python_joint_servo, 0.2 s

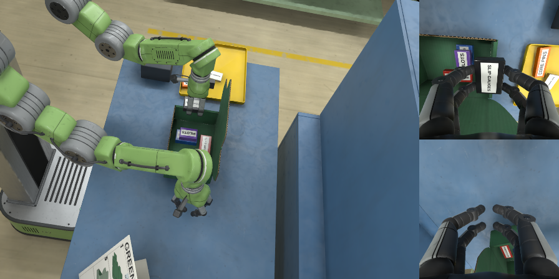R joints 12 21 32 61 126 142 -48, 602 -306 951, 8 0 -100, -94 33 -8, 12, tips 19 -14 146, 18 14 146, -18 15 146, -18 -14 146. L joints -16 22 24 70 113 156 42, 564 60 938, 0 0 -100, -6 100 0, 45, tips 19 31 146, 18 -30 146, -18 -30 146, -18 31 146. Torso joints 750. Base. Camera 553 -748 2064, 6 52 -85, 98 11 13
right.servo_j([0.213, 0.367, 0.564, 1.073, 2.194, 2.478, -0.840])
right.gripper.move(0.012)
right.move_thumb(0.019, -0.014, 0.146)
right.move_index(0.018, 0.014, 0.146)
right.move_middle(-0.018, 0.015, 0.146)
right.move_ring(-0.018, -0.014, 0.146)
left.servo_j([-0.277, 0.387, 0.416, 1.222, 1.973, 2.720, 0.737])
left.gripper.move(0.045)
left.move_thumb(0.019, 0.031, 0.146)
left.move_index(0.018, -0.030, 0.146)
left.move_middle(-0.018, -0.030, 0.146)
left.move_ring(-0.018, 0.031, 0.146)
torso.move(0.750)
base.move(0.000, 0.000, 0.000)

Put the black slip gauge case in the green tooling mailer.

right.servo_j([0.213, 0.367, 0.563, 1.073, 2.195, 2.477, -0.839])
right.gripper.move(0.013)
right.move_index(0.018, 0.015, 0.146)
right.move_ring(-0.018, -0.015, 0.146)
left.servo_j([-0.368, 0.449, 0.352, 1.207, 2.007, 2.679, 0.829])
left.gripper.move(0.030)
left.move_thumb(0.019, 0.017, 0.142)
left.move_index(0.018, -0.009, 0.141)
left.move_middle(-0.018, -0.009, 0.141)
left.move_ring(-0.018, 0.010, 0.141)
